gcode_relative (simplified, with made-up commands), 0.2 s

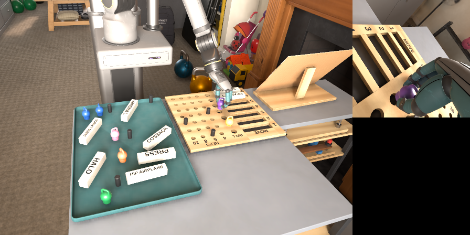R 420 302 57, 0 0 -100, 97 26 0, 20, tips 13 23 104, 18 55 106, 4 56 105. Base. Camera 1096 -95 548, -76 26 -60, 29 96 5

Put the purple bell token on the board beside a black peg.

G91 G1 X0.5 Y0.6 Z-6.4 A0.0 B0.0 C0.0 S5.3
